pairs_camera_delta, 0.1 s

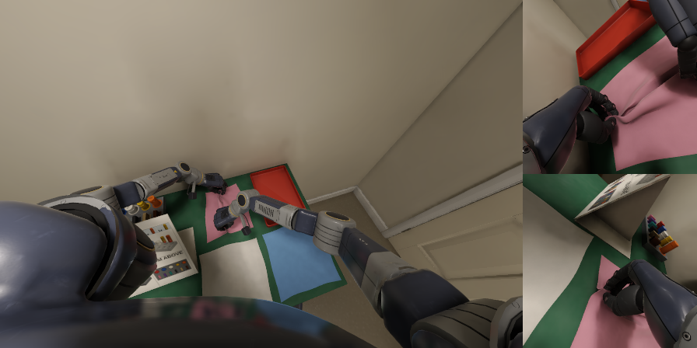R -156 238 780, -1 56 83, -98 17 -13, 0, tips 17 46 122, 21 60 126, 4 55 124, -12 52 122, -27 54 109. L -213 92 878, 0 56 83, -95 25 -18, 0, tips 17 -48 120, 26 -61 126, 4 -61 126, -12 -54 121, -28 -55 109. Base. Head 12 56. Camera 795, 0 -56 -83

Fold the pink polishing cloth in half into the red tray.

R: position x=+2 y=+1 z=-1 rotation rx=-0.1 ry=+0.0 rz=+0.0 grip=+10 thumb thumb_x=-1 thumb_y=-16 thumb_z=+2 index index_x=+0 index_y=+4 index_z=-1 middle middle_x=+0 middle_y=+10 middle_z=+1 ring ring_x=+0 ring_y=+11 ring_z=+0 little little_x=+0 little_y=+8 little_z=+0 | L: position x=-4 y=+4 z=+4 rotation rx=-0.2 ry=-0.5 rz=+0.5 thumb thumb_x=+2 thumb_y=-21 thumb_z=-11 index index_x=-6 index_y=+21 index_z=-8 middle middle_x=+1 middle_y=+13 middle_z=-5 ring ring_x=+0 ring_y=+0 ring_z=+0 little little_x=+0 little_y=+0 little_z=+0 | base forward=+0 left=+0 turn_left=+0.0
